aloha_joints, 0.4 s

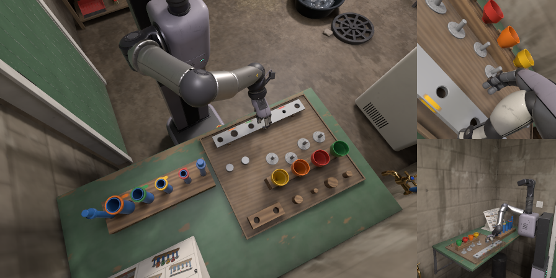R joints 109 -10 62 109 -113 -76 130, 367 152 82, -1 -1 -100, 100 -9 -1, 66, tips 12 -1 105, 20 78 105, 6 78 105, -8 34 55. Torso joints 814. Base. Camera 616 -201 869, -33 15 -93, 49 87 -3
[1.905, -0.172, 1.079, 1.905, -1.973, -1.330, 2.273, 0.82, 0.012, -0.001, 0.105, 0.020, 0.078, 0.105, 0.006, 0.078, 0.105, -0.008, 0.034, 0.055, 0.814, 0.000, 0.000, 0.000]

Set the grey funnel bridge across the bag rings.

[1.895, -0.183, 1.070, 1.901, -1.984, -1.325, 2.286, 0.82, 0.012, 0.000, 0.105, 0.020, 0.078, 0.105, 0.006, 0.078, 0.105, -0.008, 0.034, 0.055, 0.814, 0.000, 0.000, 0.000]
